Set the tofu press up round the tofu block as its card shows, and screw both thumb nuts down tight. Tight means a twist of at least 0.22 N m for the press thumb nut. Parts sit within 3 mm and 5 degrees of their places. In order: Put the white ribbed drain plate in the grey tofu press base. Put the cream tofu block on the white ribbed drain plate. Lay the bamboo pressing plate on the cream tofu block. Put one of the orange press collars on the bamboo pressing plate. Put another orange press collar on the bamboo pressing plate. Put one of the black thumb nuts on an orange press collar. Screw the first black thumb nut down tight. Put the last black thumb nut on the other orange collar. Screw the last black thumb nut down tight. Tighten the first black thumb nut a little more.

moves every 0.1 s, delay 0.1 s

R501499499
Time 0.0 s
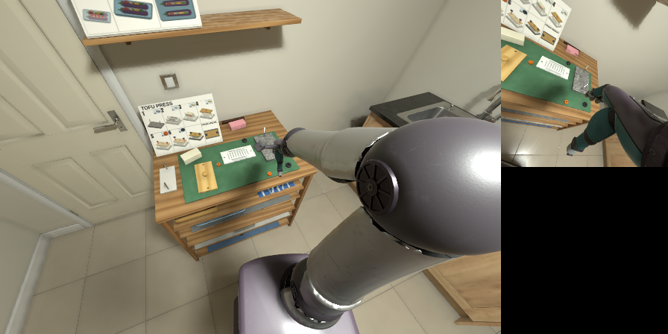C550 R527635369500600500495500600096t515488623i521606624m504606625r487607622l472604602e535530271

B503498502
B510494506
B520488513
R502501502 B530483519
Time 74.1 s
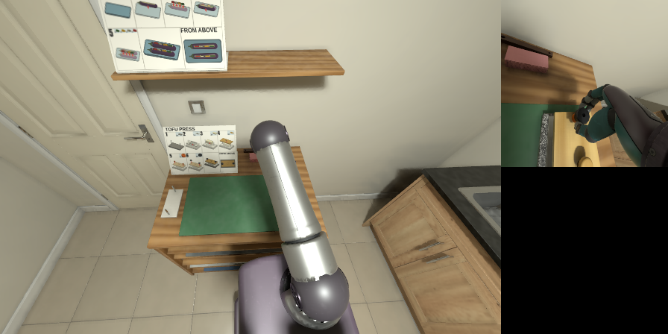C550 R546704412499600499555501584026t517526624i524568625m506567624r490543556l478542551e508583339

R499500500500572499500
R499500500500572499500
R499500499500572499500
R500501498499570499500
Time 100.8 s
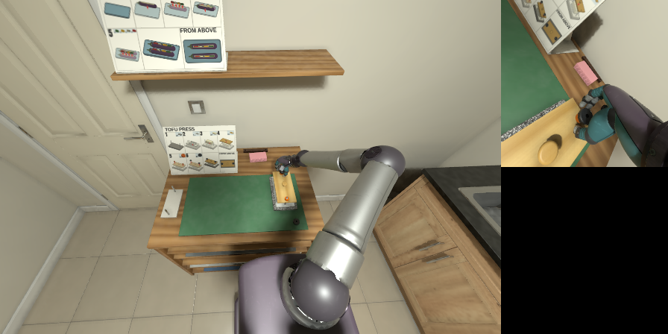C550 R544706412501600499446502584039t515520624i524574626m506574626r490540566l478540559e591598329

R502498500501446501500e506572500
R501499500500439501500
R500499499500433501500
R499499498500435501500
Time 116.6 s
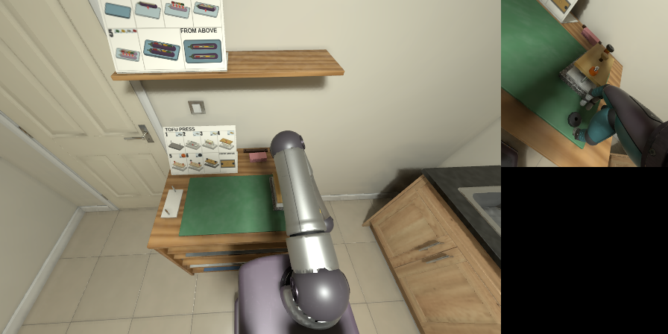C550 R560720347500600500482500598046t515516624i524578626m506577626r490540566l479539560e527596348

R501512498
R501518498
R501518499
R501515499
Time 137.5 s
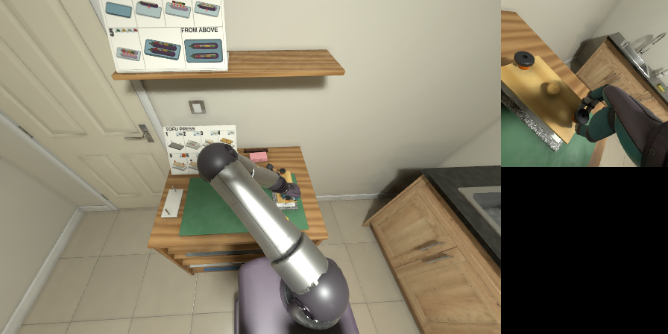C550 R548704370499600500599501517026t514525624i524566625m505565625r490543556l478542551e481585323

R502498499499574500500
R502498499499574500500
R502498499499574500500
R502498499499573501500
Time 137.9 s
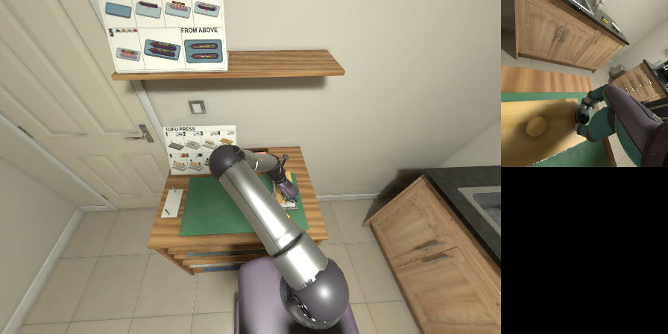C550 R548705370500600501575501434026t514525624i524566625m505566625r490543556l478542551e487594332

R503498499499573501500
R503498499499574501500
R503497498499565501500
R503497498499542501500
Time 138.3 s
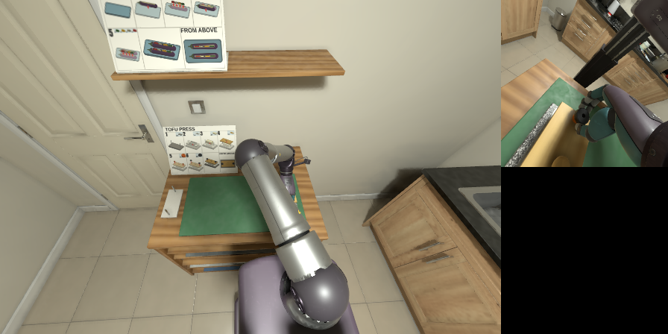C550 R548705370501600501497501400026t514526624i524567625m505566625r490543556l478542551e504598342

hold
R502498498500506501500t506522494i498489497m501494498
hold
hold
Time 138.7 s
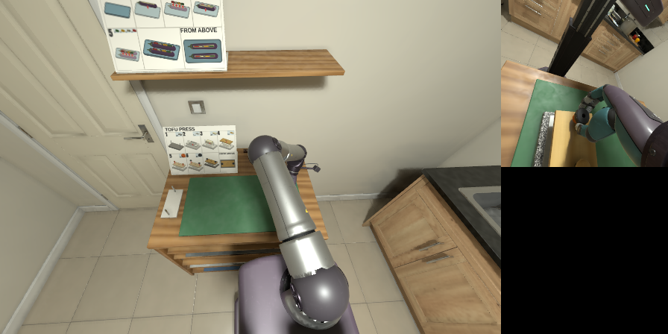C550 R547705370500600500462500408026t513526624i524567625m506566625r490543556l478542551e511598345

R503498498500500500500t504514497i499493498m500496499
R503499497t500502500i500499500m500499500
R503499497500497500500t500498500i500502500m500502500
R502500498500490500500t500497500i500504500m500504500
R502500498500470500500t501494500i500507500m500507500r500499501l500499501
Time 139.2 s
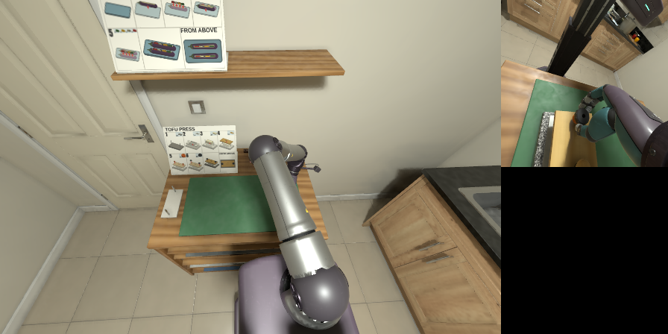C550 R548705370500600500462500407029t513524625i524568626m506567625r490543556l478542551e511598345

R501500499500449499500t502495500i500505500m500506500r500498504l500499504
R500499499500435499500t502498500m500503500l500499503
R500498499500429499500r500499507l501499505
R501498499500427499500l501499504
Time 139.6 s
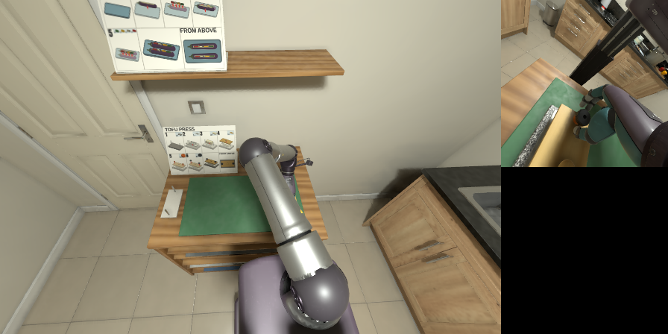C550 R548705370500600501511501401040t514519625i524574626m506574625r490541560l478540554e502597341

R501499499500427499500t500501500r500500504l501499504
R501499499500427499500r500500502l500500502
R500499499500427499500
R500499499500427499500l500500501
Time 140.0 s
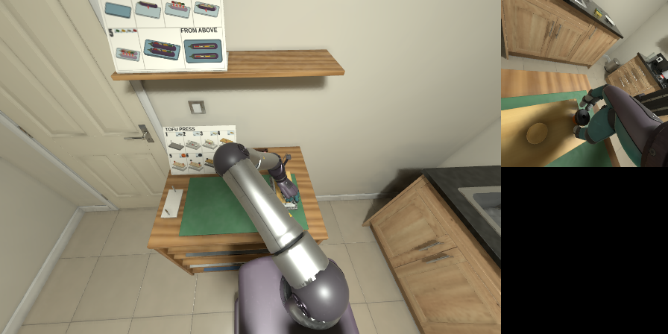C550 R548705370499600501583501444039t515520625i524574626m506574625r490540565l479539559e486592331

R500499499500427499500
R501499498500426499500
R500499498500426500500
R500499498501427500500
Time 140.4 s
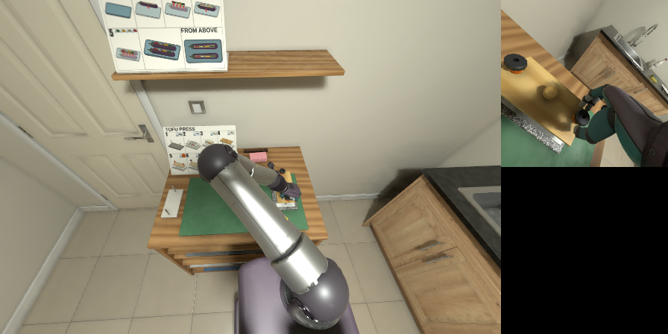C550 R549705370500600500596500529039t515520625i524574626m506574625r490540566l479539560e481585323

R500500498501427500500e528500523
R499499498501427501500e532509529
R499500497500427501500
R499500496500427501500e540521534
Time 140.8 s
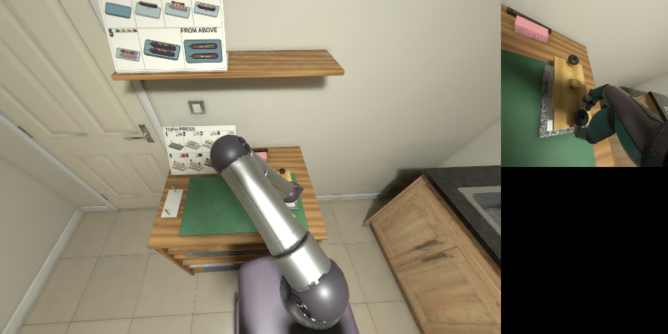C550 R548705371501600500538500592039t515520625i524574626m506574625r490540566l479539560e490583329

R501500496500427501500e540525532
R501499496500427502500e536527528
R502499497499428502500e533530524
R502499497499428502500
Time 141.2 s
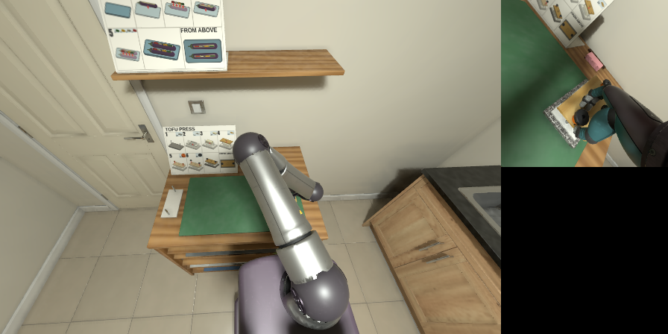C550 R547705371502600500453500588039t515520625i524574626m506574625r490540566l479539560e502591340

R502500497499427501500
R502500497500427501500e511531511
R502499497499427501500
R502499498499427501500
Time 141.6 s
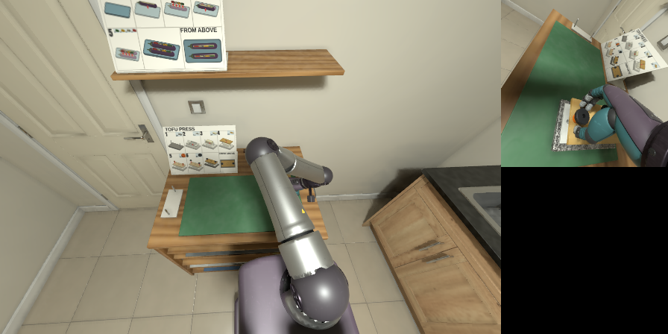C550 R547705370501600501402501520039t515520625i524574626m506574625r490540566l479539560e509601345

R501499498499427500500
R501500499500428500500
R501500499500428500500e473523491
R501499499499428500500
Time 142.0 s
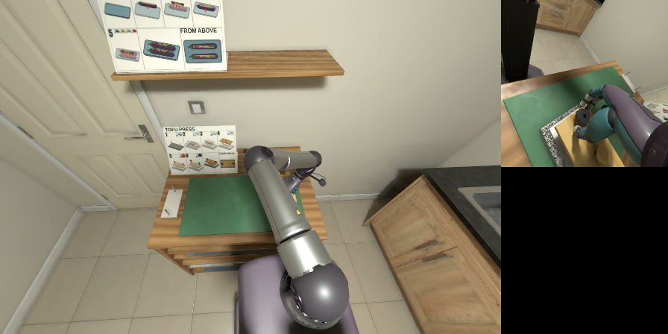C550 R548705370500600501422501437039t515520625i524574626m506574625r490540566l479539560e506610345

R501499499499427499500
R500499499500427499500
R500500499500427499500
R500499499500428499500e445507460
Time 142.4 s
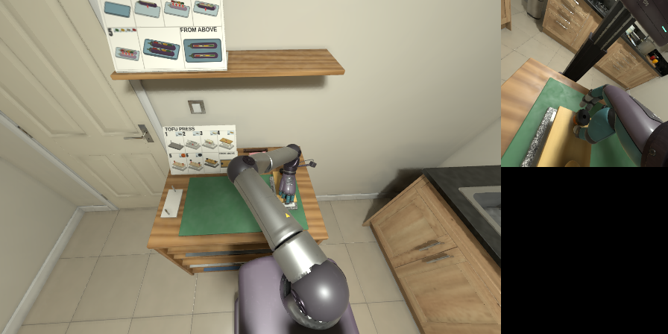C550 R548704370499600501498501400039t515520625i524574626m506574625r490540566l479539560e492614339

R501499500500428499500
R501499499500428499500
R501500499500427499500
R501499499501427499500
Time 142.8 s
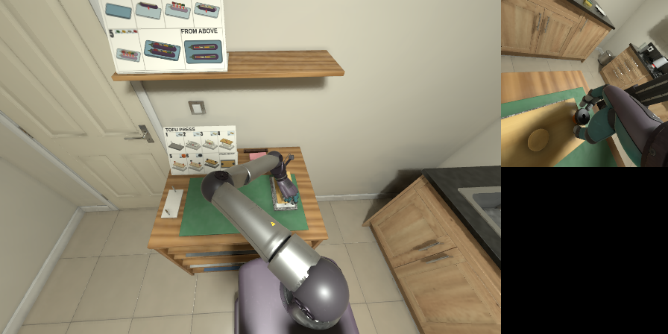C550 R548706370499600500576501435039t515520625i524574626m506574625r490540566l479539560e474616324

R501499499501428499500
R502498498501435499500
R502499497501443499500
R504499496501448499500
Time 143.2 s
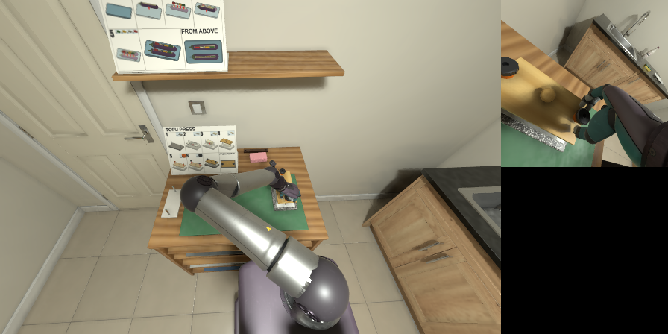C550 R548706370499600499599502515039t515520625i524574626m506574625r490540566l479539560e468604315

R503499497501449499500e601414546
R502496500502449499500
R497496502503454501500
R496496501503470502500
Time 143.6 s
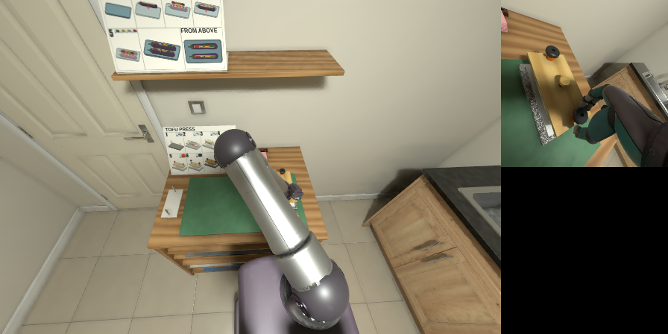C550 R549705369501600497571501570039t515520625i524574626m506574625r490540566l479539560e496575329

hold
hold
R500499499
hold
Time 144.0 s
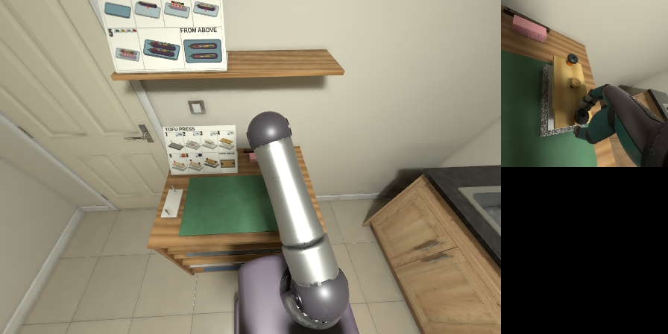C550 R548705370500600500550500586039t515520625i524574626m506574625r490540566l479539560e511570333

Rt500506500i500494500m500490500
Rm500489500
Rt500506500i500494500m500494500
Rt500501500i500494500m500500499
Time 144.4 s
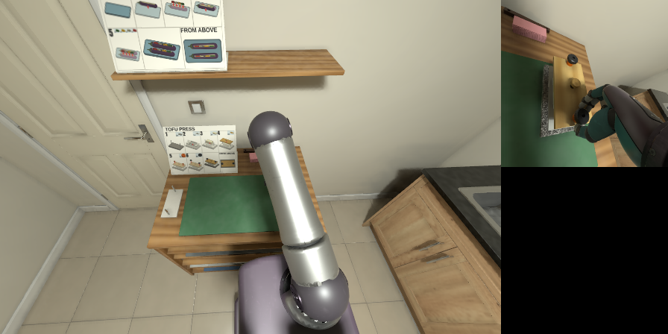C550 R548704370500600500551500586029t515524625i524570626m506567626r490540566l479539560e511570333

Rt500507498i499496499m500496498l500500499
Rt501514496i499494498m500492497r500500497l500500497
Rt501515496i498493498m500491497l501500497
Rr500500497
R501499499500506500500r500500497l501501498
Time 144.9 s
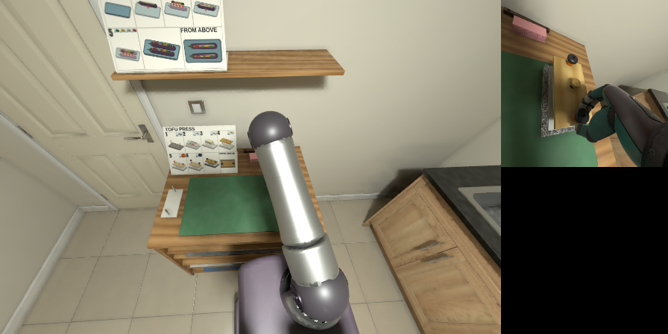C550 R548705370500600500551500586026t515526624i524568626m506566625r490540563l479539557e511570333

R502499499500521500500i499492498l501501498
R502500498499535500500r500500497l500500498
R501500498499544500500m500493498r500500497l500500498
R500500498500547500500t500516496l500500498e391572454
